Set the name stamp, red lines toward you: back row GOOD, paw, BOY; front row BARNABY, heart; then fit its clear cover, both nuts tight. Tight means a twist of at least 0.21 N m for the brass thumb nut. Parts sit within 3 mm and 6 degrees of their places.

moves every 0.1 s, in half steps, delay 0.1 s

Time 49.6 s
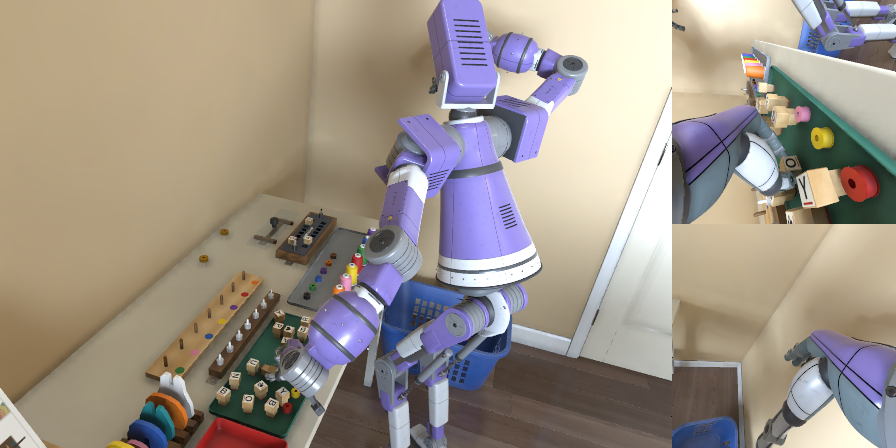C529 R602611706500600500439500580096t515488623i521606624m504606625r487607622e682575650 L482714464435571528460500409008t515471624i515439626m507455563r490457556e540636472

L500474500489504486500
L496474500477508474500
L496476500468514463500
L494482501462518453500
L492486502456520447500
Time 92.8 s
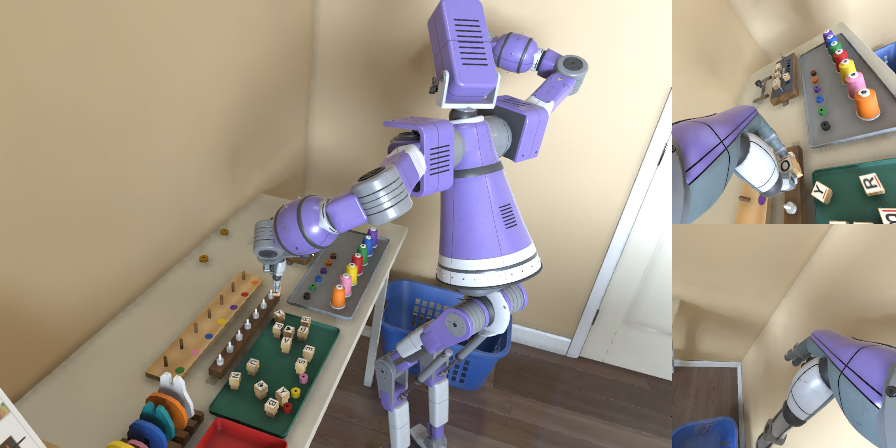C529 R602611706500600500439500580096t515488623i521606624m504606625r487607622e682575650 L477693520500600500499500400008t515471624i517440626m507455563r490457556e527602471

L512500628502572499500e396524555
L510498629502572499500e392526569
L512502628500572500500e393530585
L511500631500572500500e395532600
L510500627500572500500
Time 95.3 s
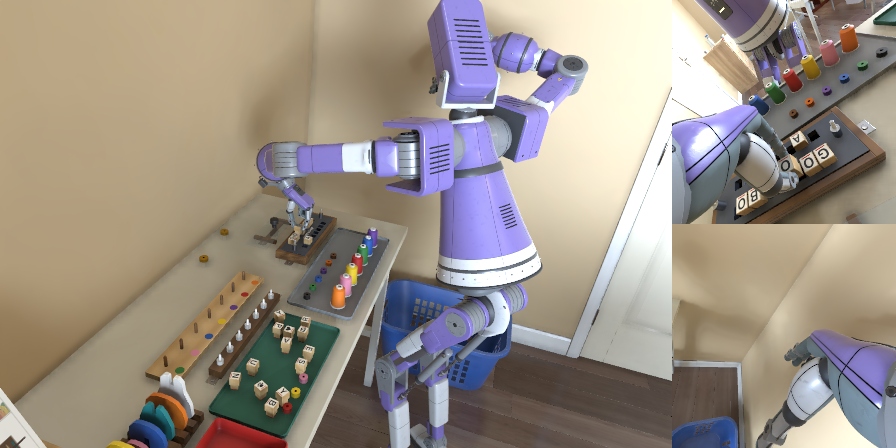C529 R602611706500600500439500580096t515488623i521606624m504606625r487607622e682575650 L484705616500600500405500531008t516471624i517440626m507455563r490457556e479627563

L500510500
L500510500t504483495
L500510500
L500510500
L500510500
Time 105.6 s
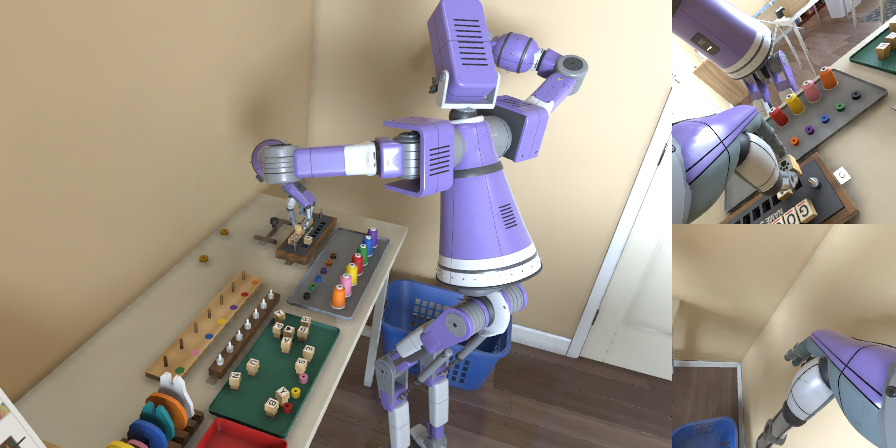C529 R602611706500600500439500580096t515488623i521606624m504606625r487607622e682575650 L486692599500600500408500538008t516470624i516439625m507455562r490457555e475621545

L508502607503492501500
L505500590503494501500
L504508558501496502500
L503516536
L500530516501498502500
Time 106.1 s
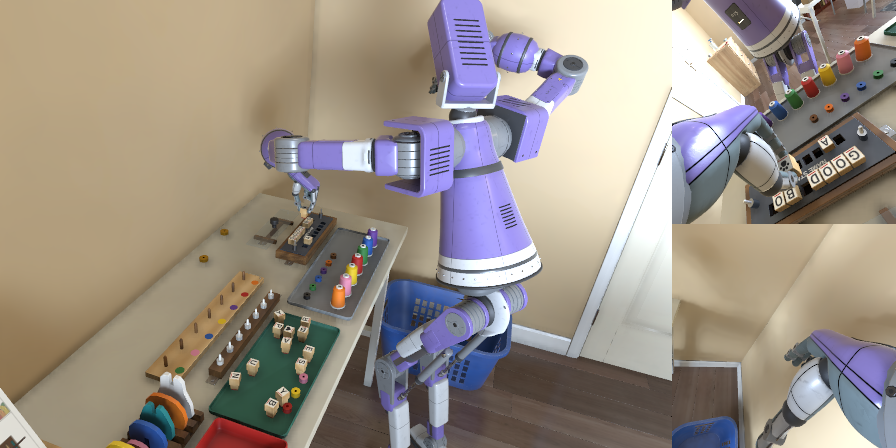C529 R602611706500600500439500580096t515488623i521606624m504606625r487607622e682575650 L488693625500600500405501532008t516470624i516439625m507455562r490457555e480624569

L499544503
L499552498
L500548500
L500530500
hold
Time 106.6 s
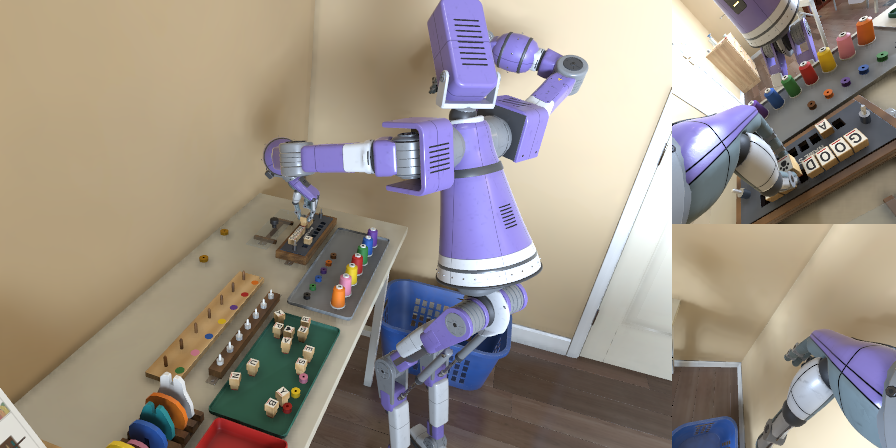C529 R602611706500600500439500580096t515488623i521606624m504606625r487607622e682575650 L488703627500600500405500531008t516470624i516439625m507455562r490457555e483630573

hold
hold
L500502500
L498504501500498500500
L500508500500496500500
L500508500
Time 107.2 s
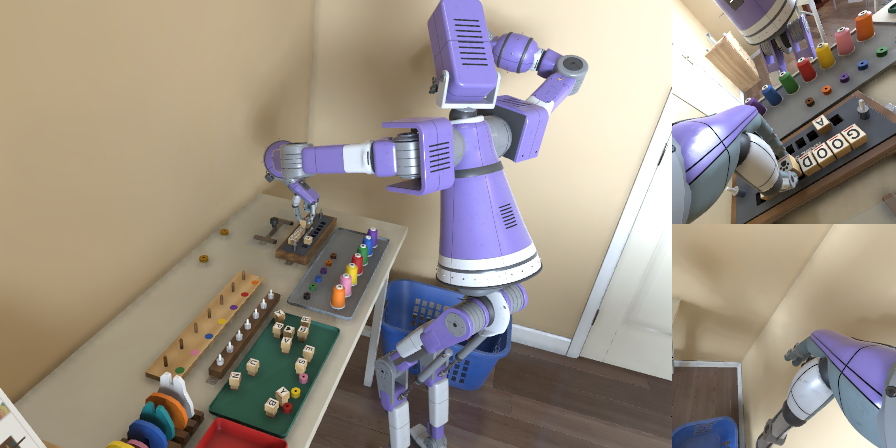C529 R602611706500600500439500580096t515488623i521606624m504606625r487607622e682575650 L488705627500600500405500531008t516470624i516439625m507455562r490457555e483630573

L500510500
L500510500
L500512500
L500510500t503482495
L500510500
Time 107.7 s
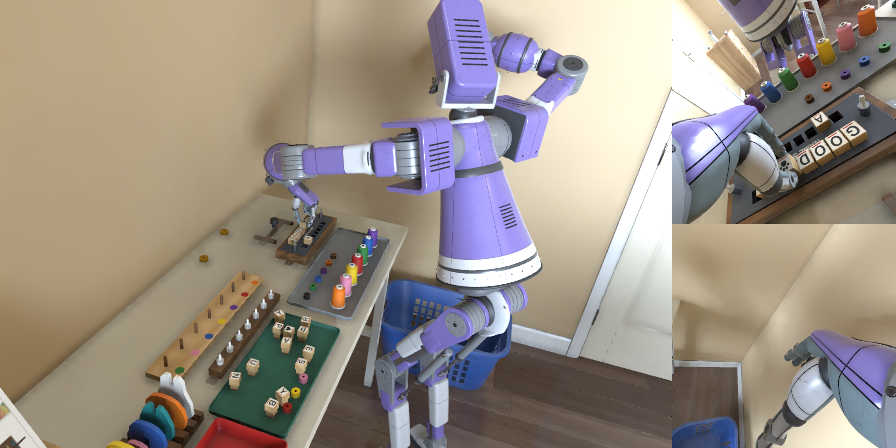C529 R602611706500600500439500580096t515488623i521606624m504606625r487607622e682575650 L488707627500600500405500530008t516470624i516439625m507455562r490457555e484632574

L500510500
L500512500
L500510500
L500508500
hold
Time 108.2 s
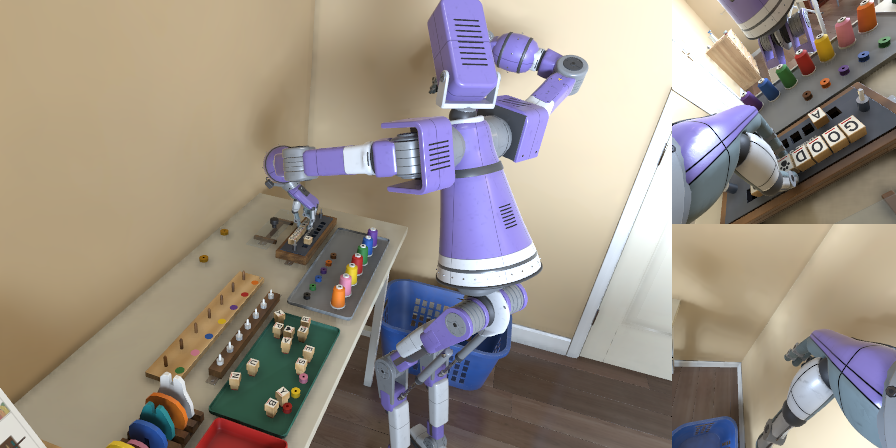C529 R602611706500600500439500580096t515488623i521606624m504606625r487607622e682575650 L488710627500600500405500530008t516470624i516439625m507455562r490457555e485633575

hold
L500502500t502487496i502513496
Lt501495499i501504499
Lt500501500i500499500
Lt500501500
L500500500t500502500i500498500
L500496500t500502500i499497500
L500486500t500505500i500492500m500500502r500501502
L500472496t499510500i499488500m500501505r500501505
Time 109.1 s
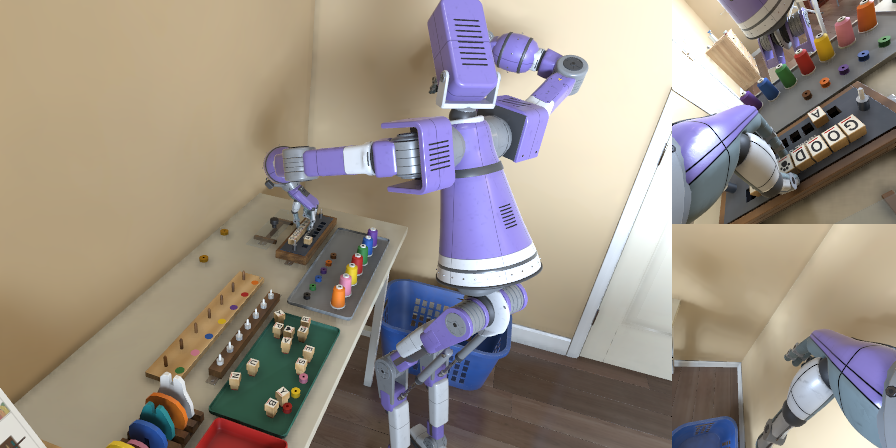C529 R602611706500600500439500580096t515488623i521606624m504606625r487607622e682575650 L488711627500600500405500530013t516473625i516436626m507455562r490457555e485633575

L498442480500502500500t499507500m500502507r500503506
L496422458499506498500m499502508r500502506
L493442425499512498500i500499500m499500506r500501506
L491480396500516500500
L491500380500516500500m500500502
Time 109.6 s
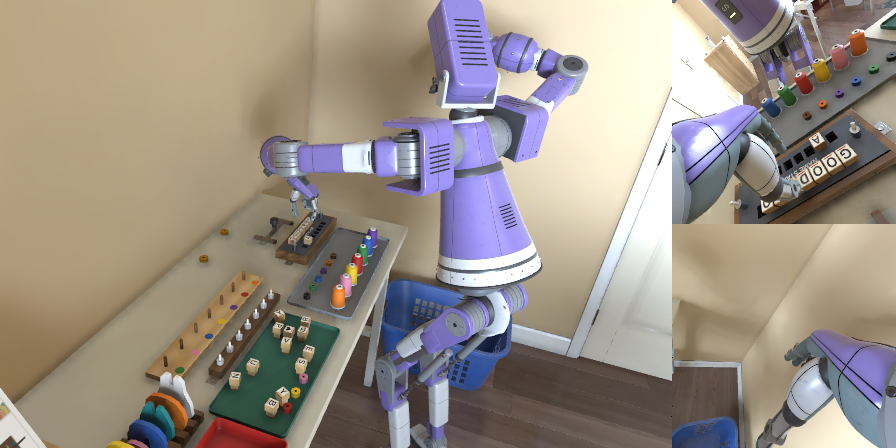C529 R602611706500600500439500580096t515488623i521606624m504606625r487607622e682575650 L487697618500600500406500534025t515482625i515425626m506457572r490460563e479626564

L490500378499518498500
L491500380499518498500m500500501
L490500378499518498500
L490502382497516499500e506476408
L490502378497518499500
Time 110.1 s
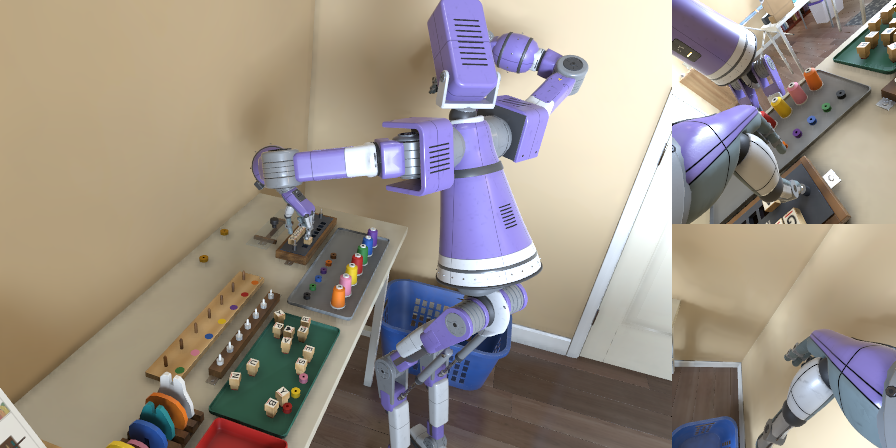C529 R602611706500600500439500580096t515488623i521606624m504606625r487607622e682575650 L485697587500600501412499548026t515482625i515425626m506457574r490460566e476622536

L491500380500518500500
L490500382500518500500
L491500380497518499500
L490500382497516499500
L490500382500516500500
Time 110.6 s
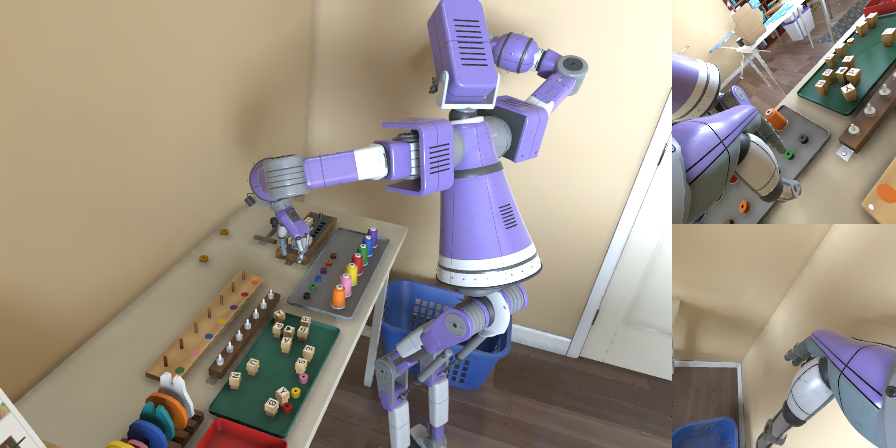C529 R602611706500600500439500580096t515488623i521606624m504606625r487607622e682575650 L483697556500600500421500562026t515482625i515425626m506457574r490460566e482616512

L490500382500518500500
L491500380498518501500
L491502384498518501500
L491512398498514501500
L492526416499512498500
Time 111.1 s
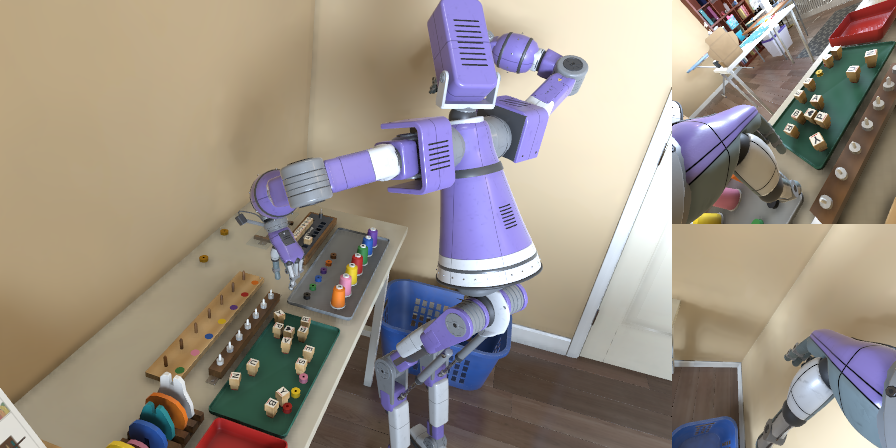C529 R602611706500600500439500580096t515488623i521606624m504606625r487607622e682575650 L480697525500600501432499573026t515482625i515425626m506457574r490460566e494609493

L494538443499508498500
L497544464498506501500e498508501
L501530486
hold
L500500500
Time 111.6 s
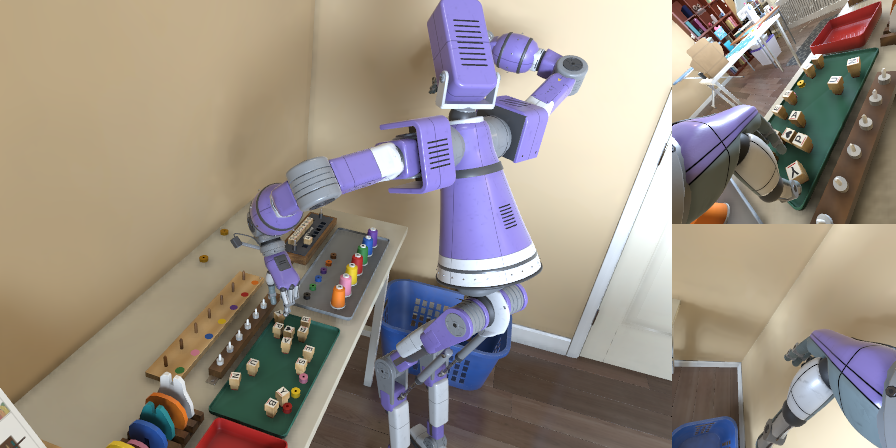C529 R602611706500600500439500580096t515488623i521606624m504606625r487607622e682576650 L479706511500600500437500578026t515482625i515425626m506457574r490460566e497609490

hold
L500502500t500497500i500504500
L501514502t500495500i500506500
L501528502t500495500i500506500
L498530501t500495500i500506500
L498524501t500495500i500506500
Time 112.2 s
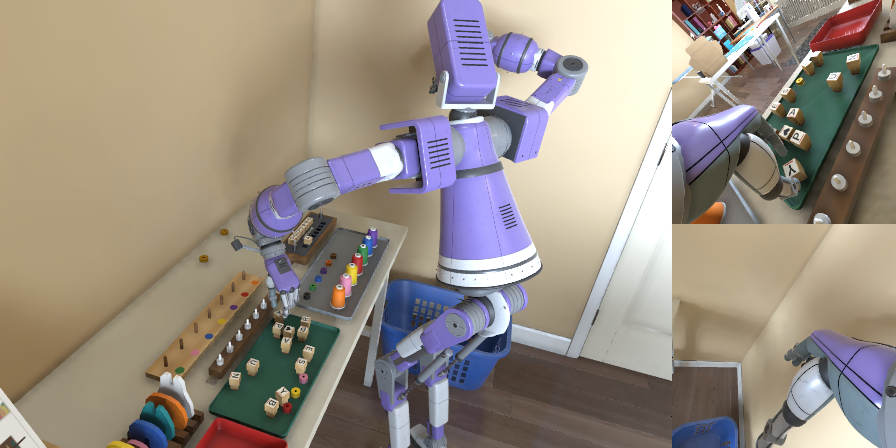C529 R602611706500600500439500580096t515488623i521606624m504606625r487607622e682575650 L480708511500600500437500578019t515478625i515430626m506457574r490460566e495609491

L500514500t500495500i500506500
Lt499495500i500507500
Lt500495500i501507500
Lt500498500
Lt501493498i501507497
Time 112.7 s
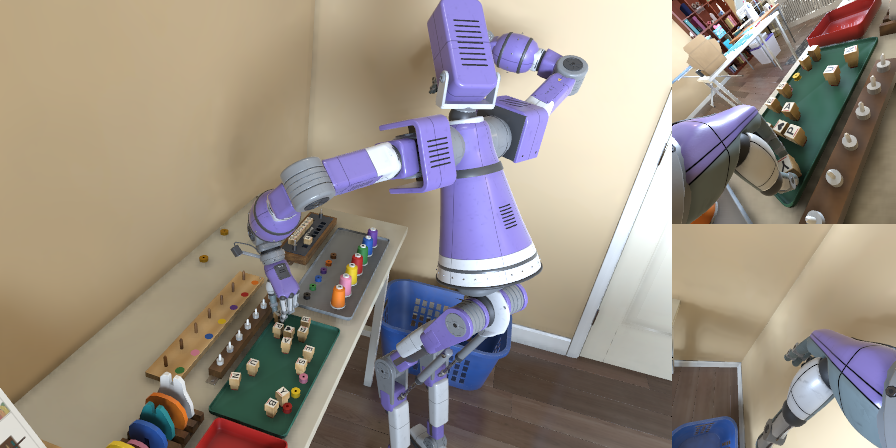C529 R602611706500600500439500580096t515488623i521606624m504606625r487607622e682575650 L479712511500600500437500578010t515472625i515437626m506457574r490460566e494611493

Lt501487496i501513495m500500497r500500497
L500500500t502481494i503517493
Lm500500497r500500497
Li503517494m500500497r500500497
Lm500500497
